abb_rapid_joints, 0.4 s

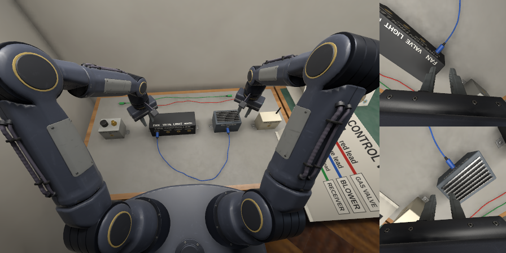R joints -3 36 -16 96 -14 46 36, 487 -287 945, 0 0 -100, 59 81 0, 27. L joints -10 38 -2 101 -26 46 63, 470 156 946, 0 0 -100, -59 81 0, 27. Torso joints 573. Base. Head -4 58. Camera 42 -5 1572, 53 -4 -85, -7 -100 0
T_ROB_R: MoveAbsJ [-2.8,36.0,-16.0,95.9,-14.3,46.3,35.7], vmax, fine, tool0;
T_ROB_R: g_MoveTo 26.6;
T_ROB_L: MoveAbsJ [-9.7,38.4,-2.4,101.2,-25.6,46.1,62.9], vmax, fine, tool0;
T_ROB_L: g_MoveTo 26.6;
Set_torso [573.3];
Set_base [0.0,0.0,0.0];
Set_head [-3.9,58.1];

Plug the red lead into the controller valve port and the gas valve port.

T_ROB_R: MoveAbsJ [0.2,40.2,-19.0,85.5,-9.1,50.6,44.1], vmax, fine, tool0;
T_ROB_L: MoveAbsJ [-8.0,40.7,-4.9,94.1,-22.1,49.0,73.1], vmax, fine, tool0;
Set_torso [574.2];
Set_head [-3.8,58.0];
